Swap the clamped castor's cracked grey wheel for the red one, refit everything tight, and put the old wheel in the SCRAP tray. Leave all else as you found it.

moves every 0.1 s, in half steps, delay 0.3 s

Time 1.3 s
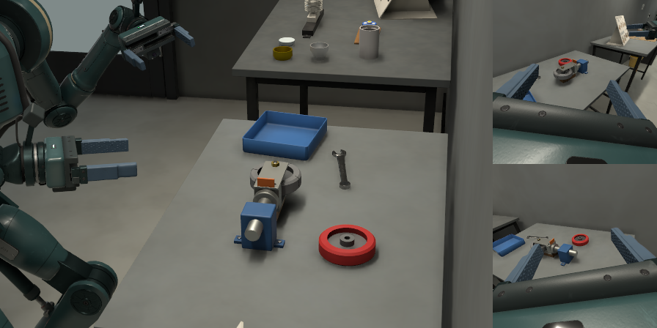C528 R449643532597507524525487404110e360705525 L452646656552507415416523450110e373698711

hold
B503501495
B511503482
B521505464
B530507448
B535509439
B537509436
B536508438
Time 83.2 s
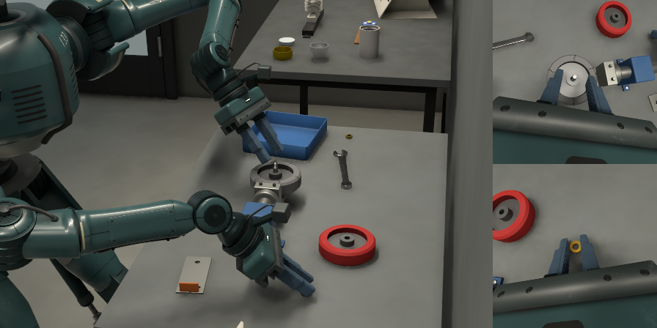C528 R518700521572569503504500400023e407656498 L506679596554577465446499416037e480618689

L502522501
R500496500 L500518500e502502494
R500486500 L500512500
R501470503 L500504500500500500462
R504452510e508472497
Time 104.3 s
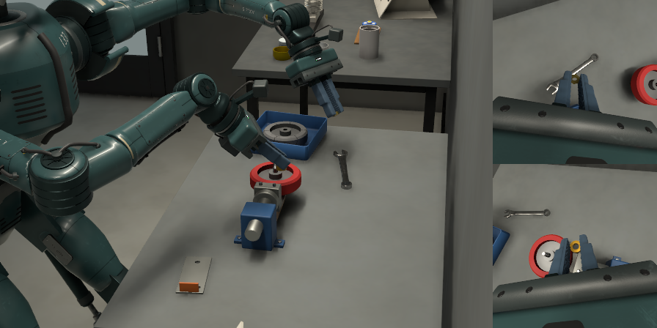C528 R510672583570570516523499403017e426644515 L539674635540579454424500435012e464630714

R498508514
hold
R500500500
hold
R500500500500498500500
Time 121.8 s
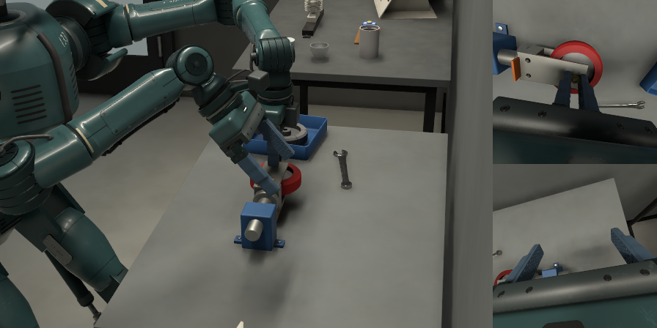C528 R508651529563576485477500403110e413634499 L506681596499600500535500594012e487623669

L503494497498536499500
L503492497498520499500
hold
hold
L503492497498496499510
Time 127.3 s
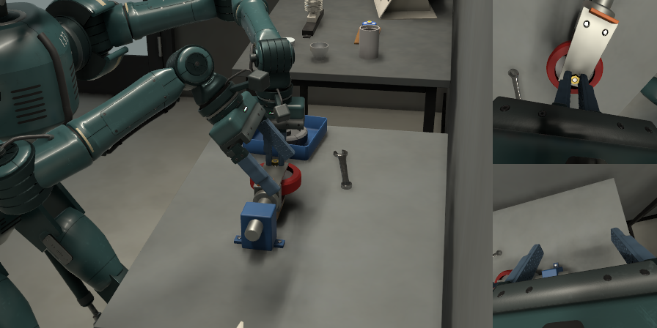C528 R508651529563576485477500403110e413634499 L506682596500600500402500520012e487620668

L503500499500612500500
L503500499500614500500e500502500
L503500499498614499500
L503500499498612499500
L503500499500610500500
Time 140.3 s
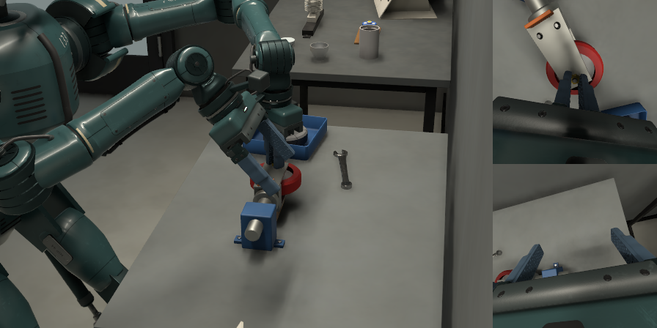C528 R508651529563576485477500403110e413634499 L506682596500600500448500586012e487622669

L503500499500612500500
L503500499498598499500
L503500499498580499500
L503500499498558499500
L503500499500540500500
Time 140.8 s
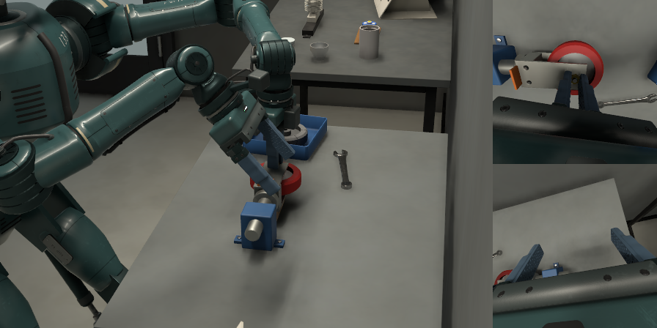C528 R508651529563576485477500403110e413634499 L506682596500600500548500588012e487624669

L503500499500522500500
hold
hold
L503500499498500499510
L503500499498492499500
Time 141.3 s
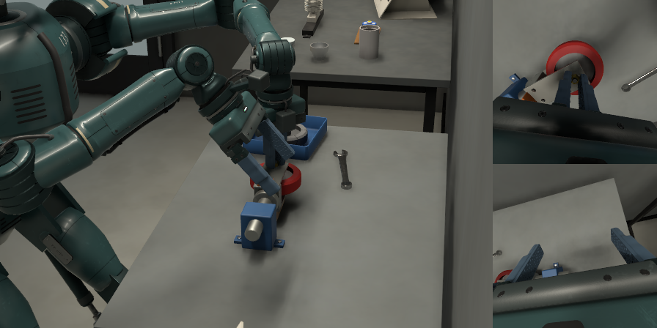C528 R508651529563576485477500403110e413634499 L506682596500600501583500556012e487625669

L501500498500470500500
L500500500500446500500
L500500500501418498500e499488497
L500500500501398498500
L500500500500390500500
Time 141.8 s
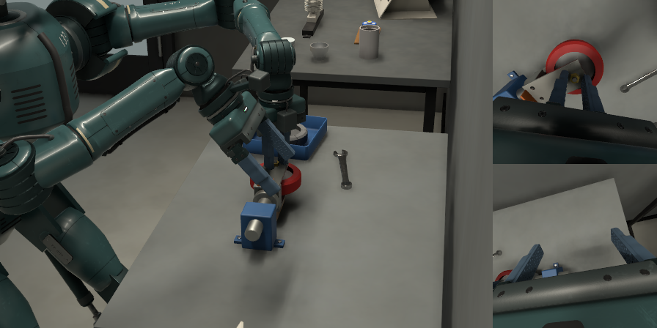C528 R508651529563576485477500403110e413634499 L506682596500600500578500563022e487625669

L500500500500388500500
L500500500500386500500
L500500500500386500500e499488497
L500500500500388500500
L500500500500388500500
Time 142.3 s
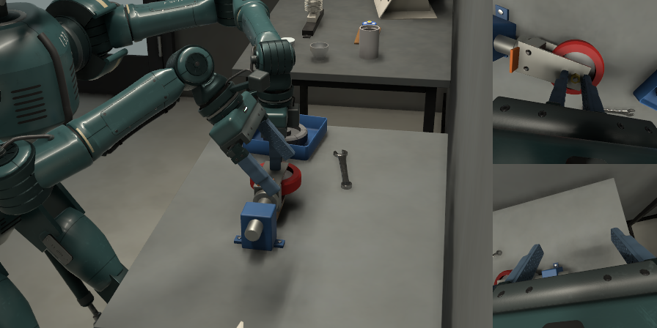C528 R508651529563576485477500403110e413634499 L506682596500600500499500600022e487623669

L499500502500386500500
L500500500502386501500
L500500500502388501500
L500500500501388498500e498488499
L500500500501388498500
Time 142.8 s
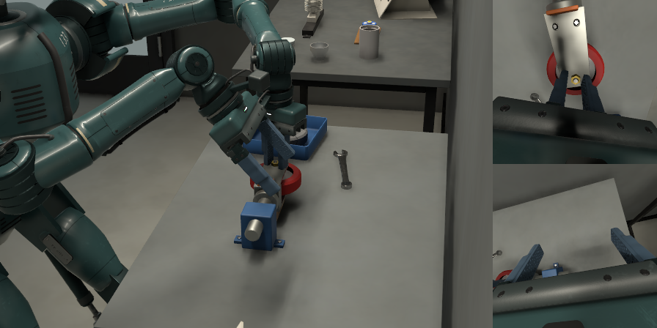C528 R508651529563576485477500403110e413634499 L506682596500600500413500549022e487622669

L500500500500388500500
L500500500500386500500
L500500500500386500500e497484497
L500500500500388500500
L500498500503388499500
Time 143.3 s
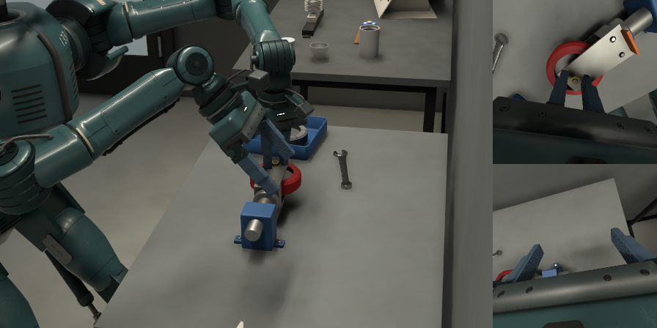C528 R508651529563576485477500403110e413634499 L506683596500600500413500450022e487620668

L500500500502388501500
L500500500500386500500
L500500500501386498500
L500500500501392498500
L500500500500406500500
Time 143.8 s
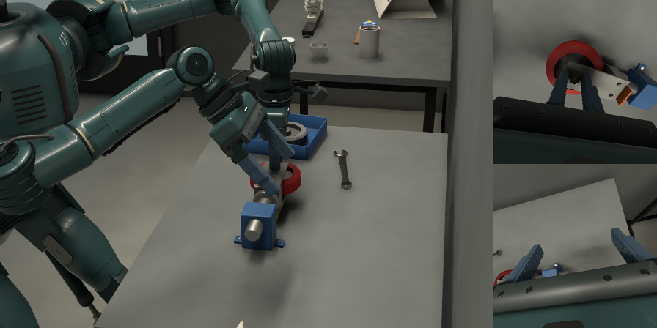C528 R508651529563576485477500403110e413634499 L506682596500600500499500400022e486617668

L500500500500422500500e497488497
L500500500500442500500
L500500500500462500477
L500500500500478500500
L500500500500494500500
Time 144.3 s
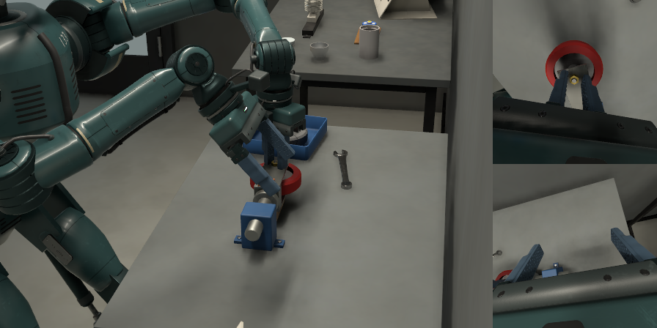C528 R508651529563576485477500403110e413634499 L506682596500600500579500438022e486614668

L501500498500522500500
L501500498500552500500
L501500498500578500500
L501500498500596500500
L501500498499606502500
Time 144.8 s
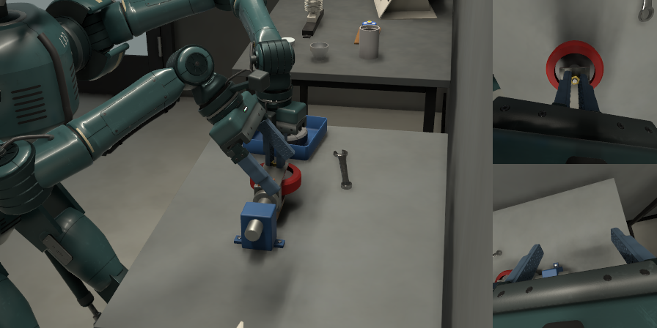C528 R508651529563576485477500403110e413634499 L506682596500600500586500449012e486614667

L501500498499608502500e502506501
L501500498499608502500
L501500498500604500500
L501500498500590500500
L501500498500574500500
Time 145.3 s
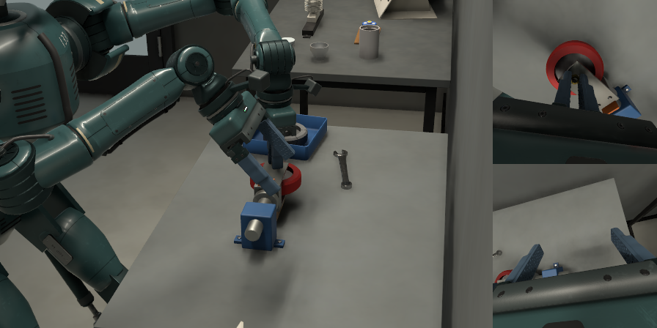C528 R508651529563576485477500403110e413634499 L506683596500600500519500402012e486617668

L500500500500554500500
L500500500500538500500
L500500500500522500500
hold
hold
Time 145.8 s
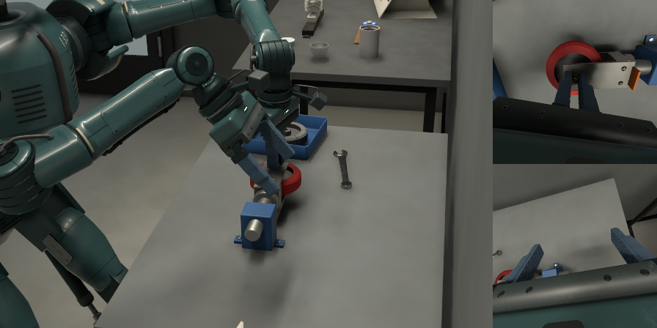C528 R508651529563576485477500403110e413634499 L506683596500600500448500415012e487619668

L500500500500524500500
L500500500500552500500
L500500500500578500500e500502500
L502500501499596502500
L502500501500604500500
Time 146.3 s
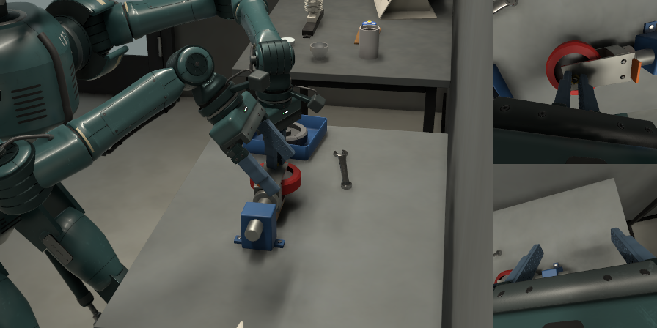C528 R508651529563576485477500403110e413634499 L506683596500600500435500424012e487619669

L502500501500604500500
L502500501500604500500e500502500
L502500501500602500500
L502500501499590502500
L502500501499572502500
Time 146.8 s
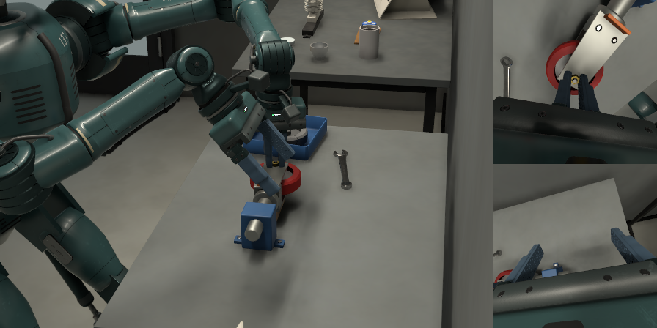C528 R508651529563576485477500403110e413634499 L506683596500600500400500499012e487621669

L503500499500552500500
L503500499500536500500
L503500499500520500500
hold
hold
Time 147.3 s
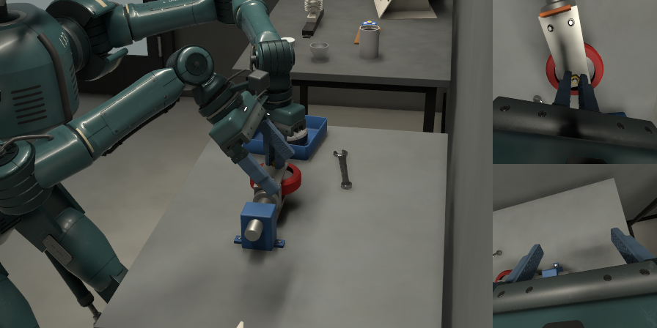C528 R508651529563576485477500403110e413634499 L506683596500600500425500567012e487622669

L503500499500524500500
L503500499500552500500
L503500499500578500500e500500500
L503500499500594500500
L503500499500602500500
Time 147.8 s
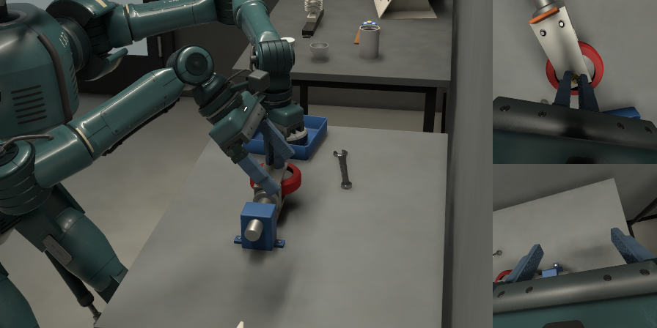C528 R508651529563576485477500403110e413634499 L506683596500600500437500578012e487623669

L501500498500606500500
L501500498500608500500
L500502500499604502500e500500500
L500502500499590502500
L500502500500572500500
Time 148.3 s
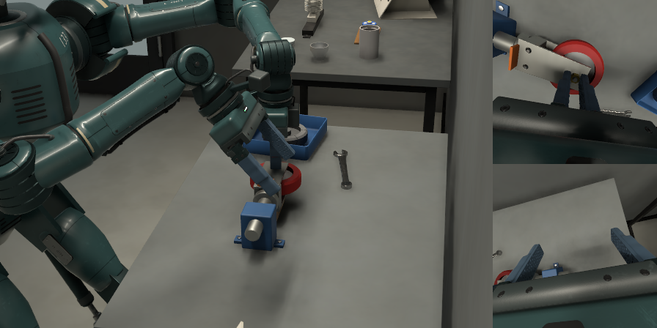C528 R508651529563576485477500403110e413634499 L506682596500600500525500597015e487624669

L500502500500554500500
L499502502500538500500
L499500502500520500500
L499500502500508500500
hold
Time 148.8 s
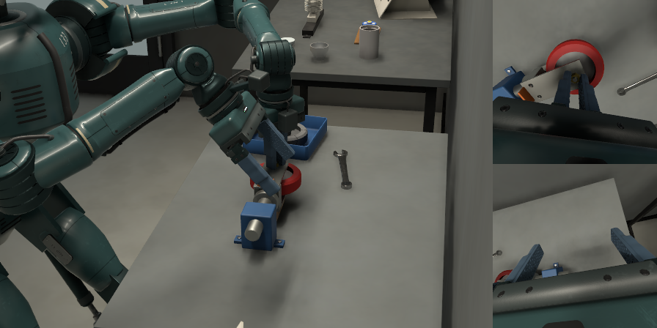C528 R508651529563576485477500403110e413634499 L506683596500600500578500562014e487625669

hold
L502502501
L503502499500500500510
L503502499500500500509
hold
hold
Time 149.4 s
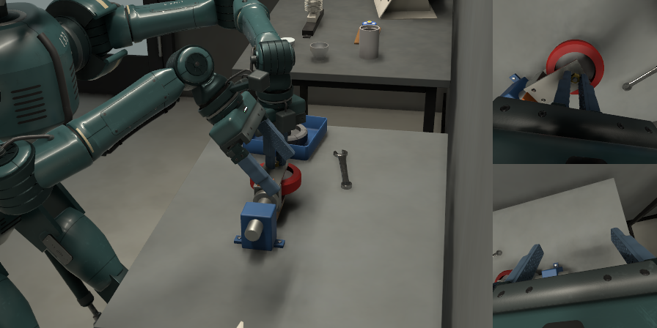C528 R508651529563576485477500403110e413634499 L506683596500600500583500555014e487625669

L500502500500496500500
L500500500500474500500
L500500500500448500500
L500500500500422500500
L500498500500404500500e500488496
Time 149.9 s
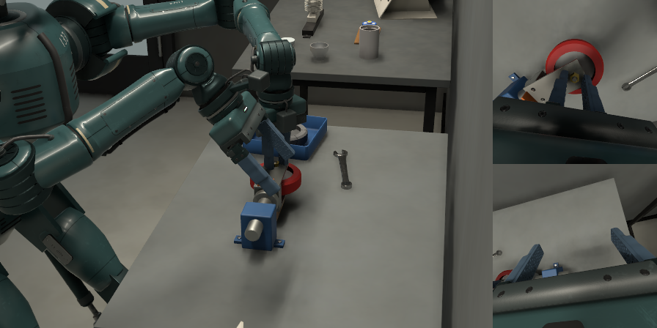C528 R508651529563576485477500403110e413634499 L506683596500600500581500558023e487625669

L500498500502398501500
L500498500502396501500
L500498500501396498500
L500496500501396498500
L500496500500396500500
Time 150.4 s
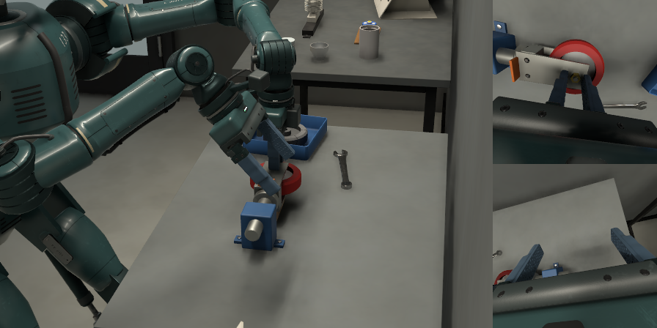C528 R508651529563576485477500403110e413634499 L506682596499600500516500599023e487623669

L500498500500398500500e498488499
L500498500500412500500
L499498497500428500500
L500498500500446500500
L500498500500464500500
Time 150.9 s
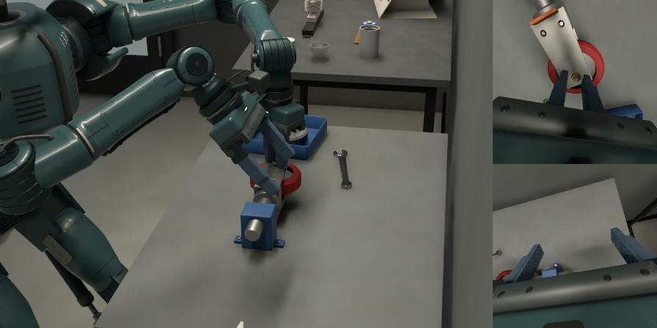C528 R508651529563576485477500403110e413634499 L506682596500600500430500571023e487622669

L500488500500482500500
L500478500500492500500
L503474503500490500500
L508480508500482500515
L511486511500472500500
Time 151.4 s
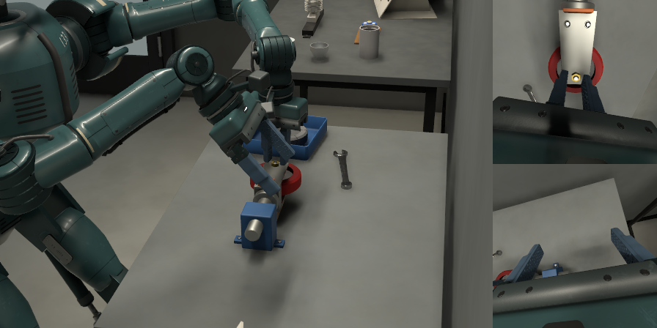C528 R508651529563576485477500403110e413634499 L506680596500600500409500541023e487620669

L512490512500466500500
L514494513500464500500
L513496514502464501500
L513498514502464501500
L513498514501464498500
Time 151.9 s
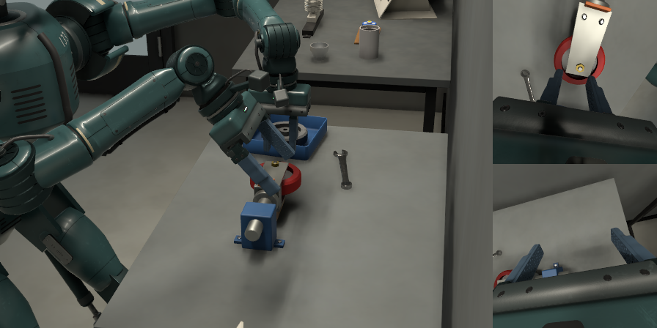C528 R508651529563576485477500403110e413634499 L509675598500600499402500519038e486618670

L513500514501462498500
L512500512500464500500
L514500513500464500500e497492507
L513500514500464500500
L513500514500462500500
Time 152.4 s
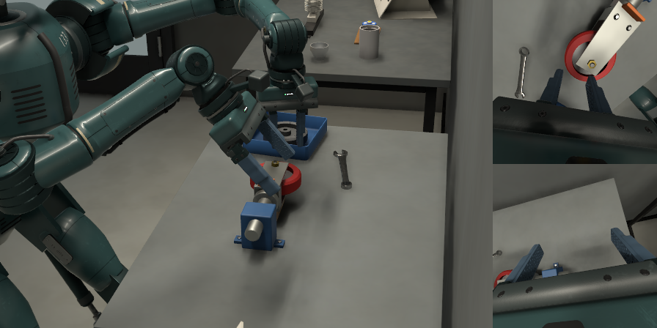C528 R508651529563576485477500403110e413634499 L512675602500600500401500485038e486618672

L512504514500462500500
L512504512500464500500
L514502513500464500500
L513502514500464500500
L513502514500464500500
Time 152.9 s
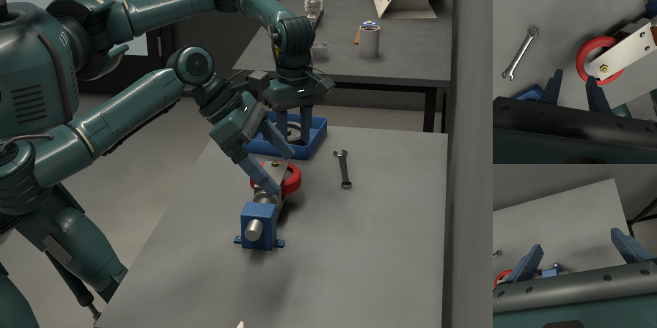C528 R508651529563576485477500403110e413634499 L516675606500600500412500452038e485617674

L513504514500464500500
L512504514500464500500
L512504514503464499500
L514504513503464499500
L514504513500462500500
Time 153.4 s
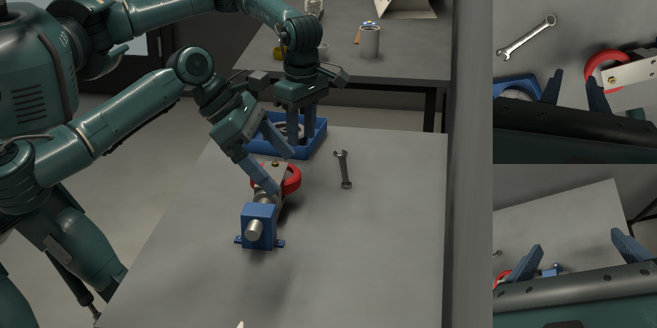C528 R508651529563576485477500403110e413634499 L519676609500600499433499426038e485618676

L513504514500462500500
L513504514500464500500e498496504
L513506514500464500500e499496502
L513506514500464500500e498498506
L513504514500464500500
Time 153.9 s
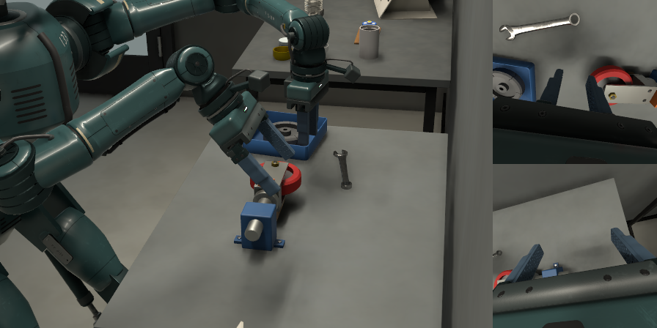C528 R508651529563576485477500403110e413634499 L523677613500600500466500406038e485618678

L513504514500464500500
L513506514501464498500
L513506514501464498500
L512506514500464500500
L512506514500462500500
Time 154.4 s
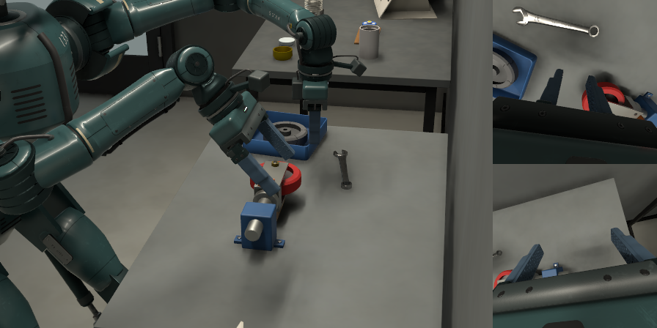C528 R508651529563576485477500403110e413634499 L527678617500600500496500400038e484618679

L513506514500462500500
L513506514500464500500
L513508514500464500500
L513508514500464500500
L513508514500464500500
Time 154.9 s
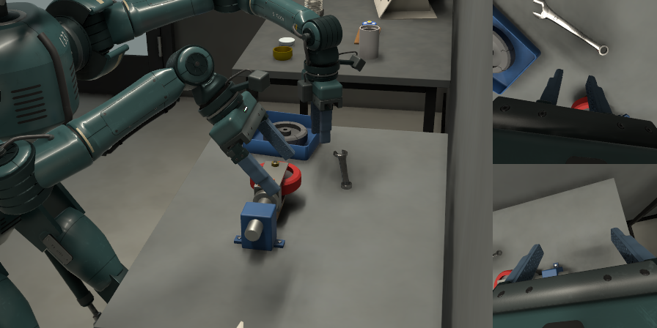C528 R508651529563576485477500403110e413634499 L530680621500600500530500405038e484619680

L513508514500464500500
L513508514502464501500
L513508514502462501500
L513508514501462498500
L513510514501464498500e500498500
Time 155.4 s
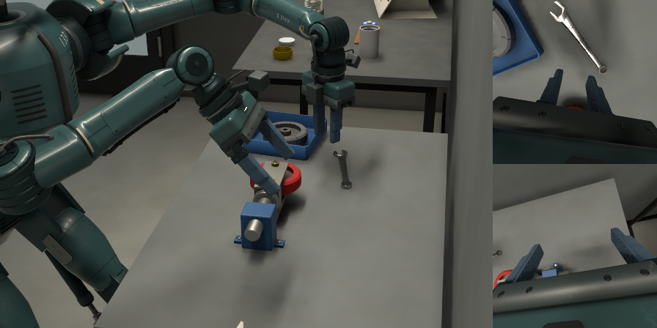C528 R508651529563576485477500403110e413634499 L534682624500600500560500420038e484620681

L513510514500464500500e501498498
L513510514500464500500
L513512516500464500500
L513512516500464500500
L513514516500464500500
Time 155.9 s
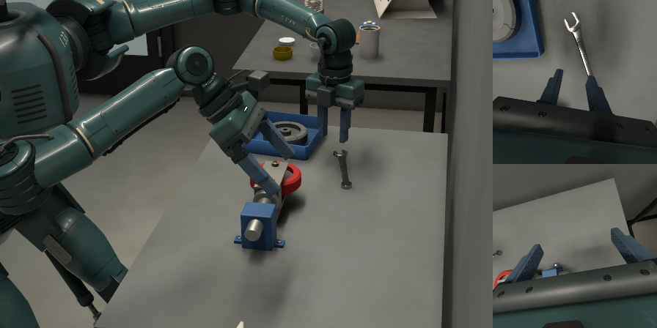C528 R508651529563576485477500403110e413634499 L537685628500600500584500446038e484620681

L513516516500462500500
L513518516500464500500
L513520516500466500500
L510522517500470500500
L507520514501480498500
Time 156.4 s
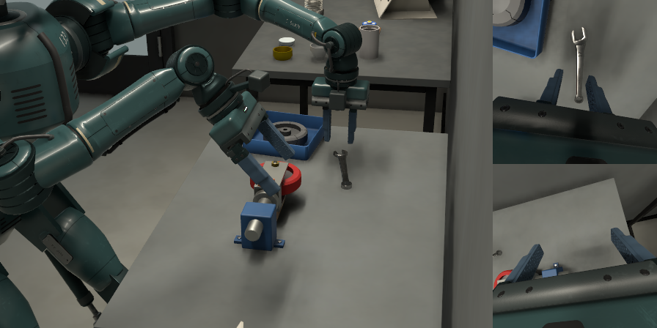C528 R508651529563576485477500403110e413634499 L541688633500600500597500477038e484622681

L504516510501490498500
L503510503500496500500
hold
hold
hold
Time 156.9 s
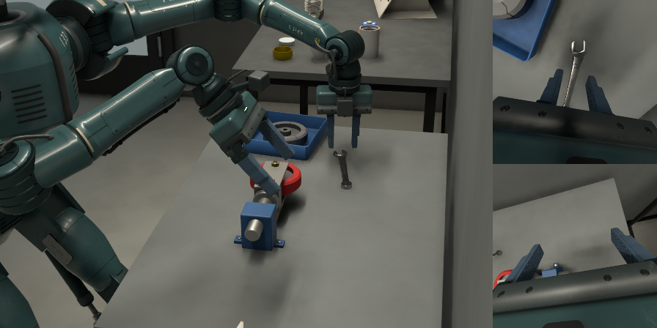C528 R508651529563576485477500403110e413634499 L543693636500600500600500497038e484624682

hold
L499502482
L498506464
L499510447
L499512441
L500512439499498497500
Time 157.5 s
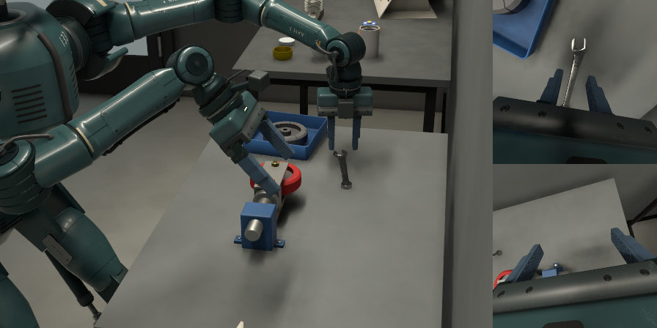C528 R508651529563576485477500403110e413634499 L543694634500600500600500497038e485625681

L499516445
L500520465
L501524483
L500526496
L500522500
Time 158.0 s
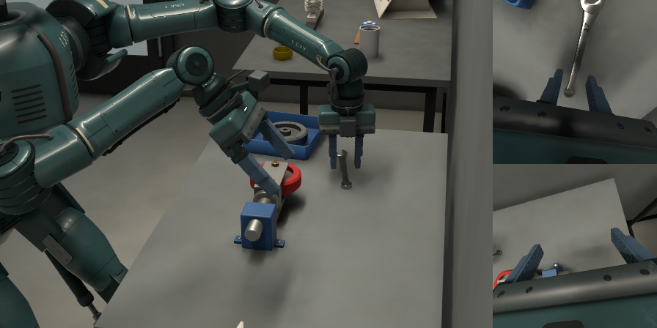C528 R508651529563576485477500403110e413634499 L542698619501600500600499498038e487626670

L502512501
L500504500
hold
hold
L500500500500500500462
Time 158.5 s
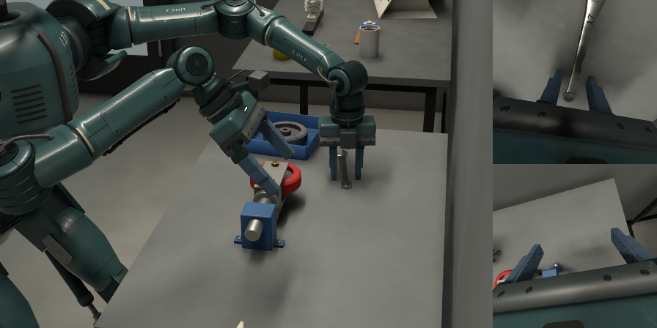C528 R508651529563576485477500403110e413634499 L543703618501600499600499498038e488629667

hold
hold
hold
hold
hold
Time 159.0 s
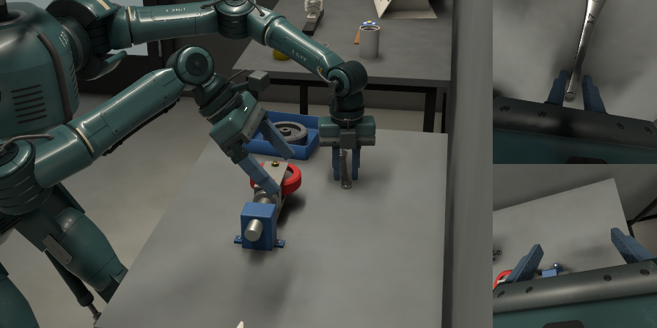C528 R508651529563576485477500403110e413634499 L543703618501600499600499498021e488629667

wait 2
L500486500
L498468499499502497500
L493448497499504497500e494466515
L484436496501510498500
L468434493503520497500
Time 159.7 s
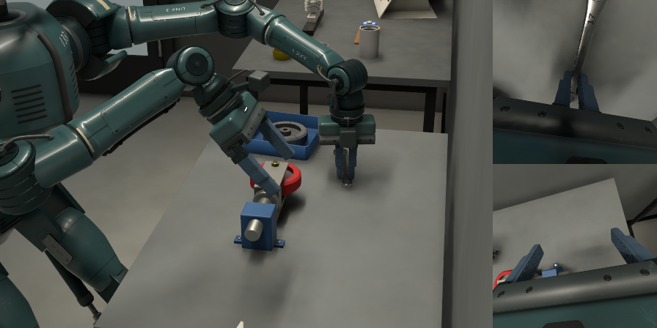C528 R508651529563576485477500403110e413634499 L542700618502600499600498497012e488628668

L452438490505530493500
L445450487505534493500
L445460487504534495500
L445470485504534495500
L445474487505536493500
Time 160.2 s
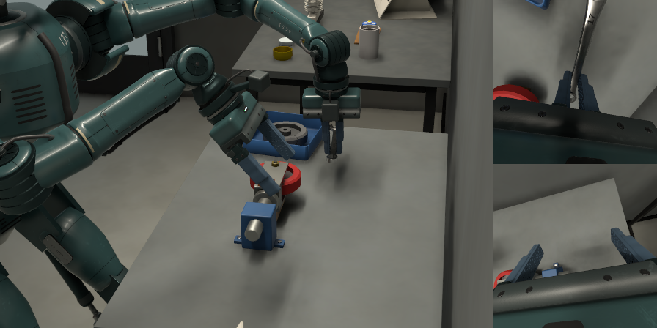C528 R508651529563576485477500403110e413634499 L534685616506600501598494480012e486619674

L445478487507534494500
L446480488507534494500
L445482485507534494500
L445484485507534494500
L445486487508534497500e494480498
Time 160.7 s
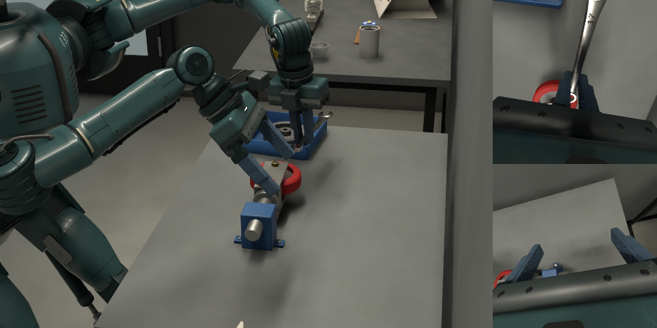C528 R508651529563576485477500403110e413634499 L520677613512599503586491450012e483613679

L445486487508534497500
L445488487509534495500
L445490485509534495500
L445490485510534496500
L445490487510534496500
